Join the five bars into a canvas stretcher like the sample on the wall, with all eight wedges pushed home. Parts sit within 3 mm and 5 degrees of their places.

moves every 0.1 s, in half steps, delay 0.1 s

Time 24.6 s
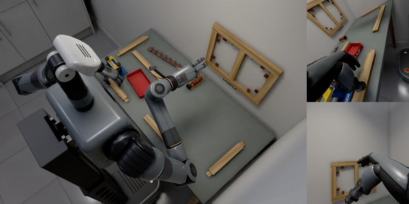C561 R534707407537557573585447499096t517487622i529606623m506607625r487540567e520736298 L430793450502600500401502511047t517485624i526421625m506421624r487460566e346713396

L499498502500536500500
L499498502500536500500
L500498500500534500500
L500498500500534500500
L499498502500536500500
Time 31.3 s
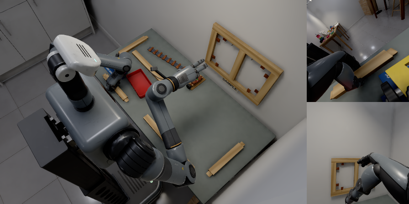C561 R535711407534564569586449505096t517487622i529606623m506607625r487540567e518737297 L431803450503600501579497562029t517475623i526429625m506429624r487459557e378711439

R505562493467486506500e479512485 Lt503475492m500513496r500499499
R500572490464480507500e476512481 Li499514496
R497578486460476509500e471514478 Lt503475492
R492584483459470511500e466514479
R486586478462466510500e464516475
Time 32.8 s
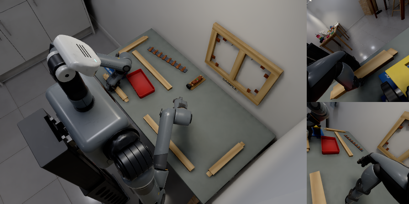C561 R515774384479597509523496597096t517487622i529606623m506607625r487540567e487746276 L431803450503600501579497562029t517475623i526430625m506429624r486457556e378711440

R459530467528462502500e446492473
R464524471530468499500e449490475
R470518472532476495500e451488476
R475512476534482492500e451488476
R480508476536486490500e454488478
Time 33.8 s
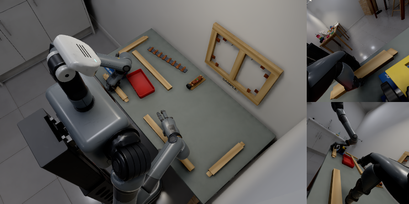C561 R501782371481584551480445581096t517487622i529606623m506607625r487540567e460739263 L431803450503600501579497562029t517475623i526430625m506429624r486457556e378711440

R503498485518506488500
R502498487514506490500
R502498489510504492500
R503498492507504493500
R503500495505502496500
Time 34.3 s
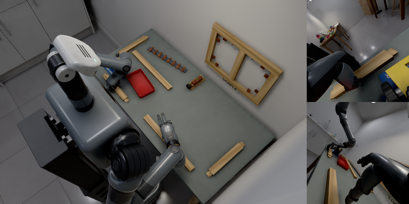C561 R502781368492576565477435573096t517487622i529606623m506607625r487540567e454736261 L431803450503600501579497562029t517475623i526430625m506430624r486457556e378711440

hold
R500500500501500498500
hold
hold
R501536498499500502500t500503501i500498501m500497500
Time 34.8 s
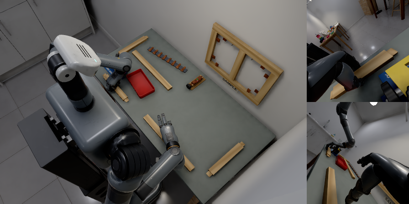C561 R502781368495574567476434571096t517487622i529606623m506607625r487540567e453736261 L431803450503600501579497562029t517475623i526430625m506430624r486457556e378711440

R501570498t500508502i499492501m500492500
R500562500t500512501i499489501m500488500
R500534500t500510501i499488500m500488500
R498516499t500511500i499489500m500488500
R498508499t500511500i499488500m500488500
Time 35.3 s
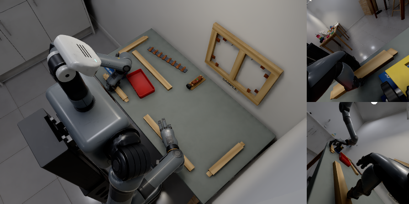C561 R502793367494574567477434571077t517500624i528594625m506595625r487540567e455738264 L431803450503600501579497562029t517475623i526430625m506429624r486457556e378711440

Rt501510500i499488500m500488500
Rt500510500i499489500m500488500
Rt500510500i499488500m500488500
Rt500509500i499488500m500488500
Rt500509500i499495500m500495500
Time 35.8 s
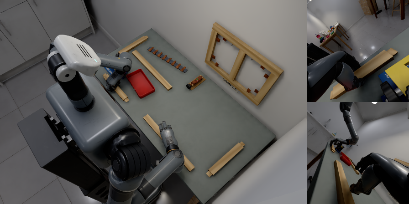C561 R502794367494575566477434572044t517515624i526576625m506576625r487540567e455738264 L431803450503600501579497562029t517475623i526430625m506430624r486457556e378711440

Rt500504500i500496500m500495500 Lt504475492
Rt501508499i500494499m500495499r500500499
Rt500502500i500498500m500498500r500500499
Rt500506499i500497499m500498499 L500494500
Rt499500500i500502500m500501500r500500501 L500466500
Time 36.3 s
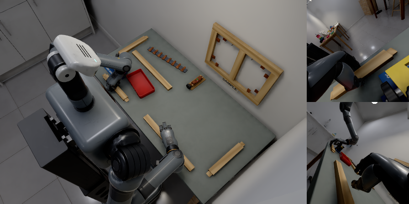C561 R502794367494574566477434572023t517526624i525566624m506567624r487540566e455738264 L431803450503600501579497562029t518475623i526430625m506430624r486457556e378711440

R500500500r500500501 L504436498
L517422492500492500500
Rt500499500 L536426486500480500500
L552452480500472500500
L562482477499468502500
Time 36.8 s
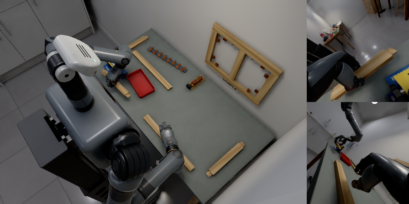C561 R502794367494574567477434572024t516526623i525567624m506567624r487540567e455738264 L434787448504600502574496567029t518475623i526430625m506430624r486457556e375704442

L567498476499466502500
L567500476500464500500
L566502475501464498500
L567502473499464497500
L567500473499466497500
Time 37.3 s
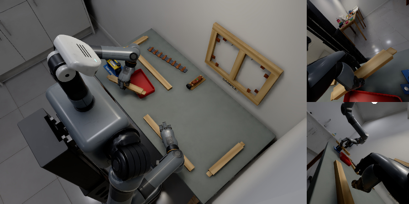C561 R502794367494574566477434572025t516526623i525567624m506567624r487540567e455738264 L452785441502600502548497588029t518475623i526430625m506430624r486457556e384713442

L566500475501466498500
L566502475500464500500
L566502475500464500500
L566500475501466498500
L565500472501466498500
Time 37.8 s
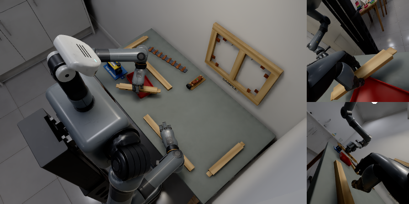C561 R502794367494575566477434572025t516526623i525567624m506567624r487540567e455738264 L471785434502600501516499599029t518475623i526430625m506430624r486457556e392720439

L567500473501464498500
L566502475499464497500
L566502475499466497500
L564500474501466498500
L566500475501464498500t502475492
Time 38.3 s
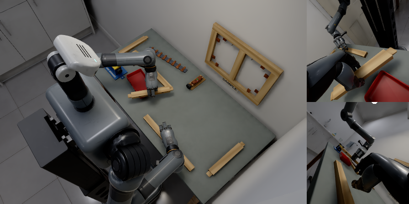C561 R502794367494574566477434572025t516526623i525567624m506567624r487540567e455738264 L489785427503600501482500598029t518475623i526430625m506430624r486457556e401727436

L567502473501464498500
L565504472501466498500
L563512475501466498500
L556536478499470497500
L545560480499476497500
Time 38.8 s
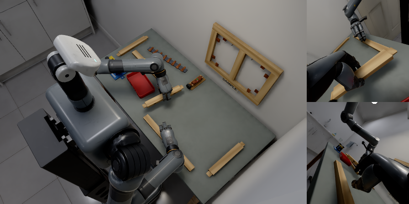C561 R502794367494574566477434572025t516526623i525567624m506567624r487540567e455738264 L508786419502600501450500587029t517475623i526430625m506430624r486457556e409732431

L528556488501484498500
L511538495
L501520498500498500500
hold
hold
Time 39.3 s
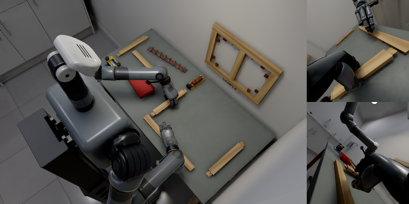C561 R502794367494574566477434572025t516526623i525567624m506567624r487540567e455738264 L515798417503600501439501579029t517475623i526430625m506430624r486457556e414736426

L499500502501500498500
hold
hold
hold
R495508497 L493510500
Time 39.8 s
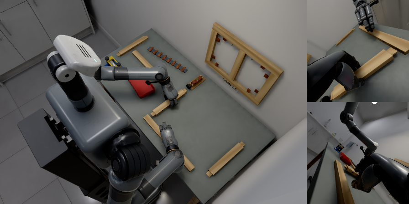C561 R502794367494574566477434572025t516526623i525567624m506567624r487540567e455738264 L515798417503600501439501579029t517475623i526430625m506430624r486457556e414736426

R490516493 L486518500498500499500
R490518493 L488518499
R493516495 L496512499
R499514497e505500496 L500508500
R501510498e512500493
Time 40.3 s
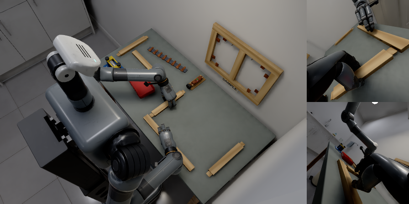C561 R500798366494574567477434572023t516527623i525567624m506567624r487540567e455738264 L513801417504600501439502579029t517475623i526430624m506430624r486457556e412736425

R500508500e509500494
hold
Rt501495501
Rt501494502
Rt501493502
hold
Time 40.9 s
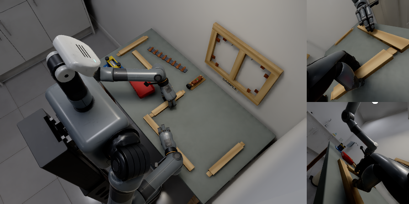C561 R500798366494574567477434572021t517530623i525567624m506567624r487540567e456738263 L513801417504600501439502579029t517475623i526430624m506430624r486457556e412736425

Rt500492501 L500502500499500502500
Rt500491501 L497502498
Rt501490502 L492502494
L490502493
Rt500490502 L488502492
Rt500489502 L486502488
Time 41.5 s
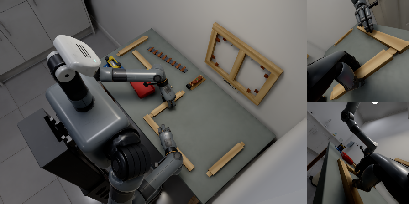C561 R500798366494574567477434571022t517529623i525567624m506567624r487540567e456738263 L511801416504600500439502579029t517475623i526430624m506430624r486457556e411737425

R500508500 L485502487
Rt500488501 L483502486499502502500
L482502488
Rt500487501 L490502493
Rt500487502
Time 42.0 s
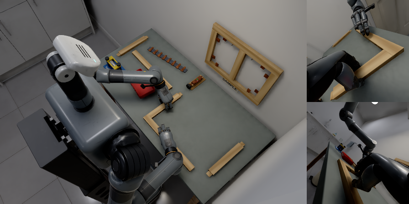C561 R500798366494574567477434571022t518528623i525567624m506567624r487540567e456738263 L507801413503600500440502580029t517475623i526430624m506430624r486457556e407737424

Rt499487502
Rt499486502
Rt498486502
hold
Rt498486502
Rt498485502
R500508500 Lt502481495i499510498m500509497
R500496500 Lt500493499i500504499m500503499
R501482498t498485501 Lt500501500i500499500m500499500
R501472498t498488501 Lt500501500i500499500
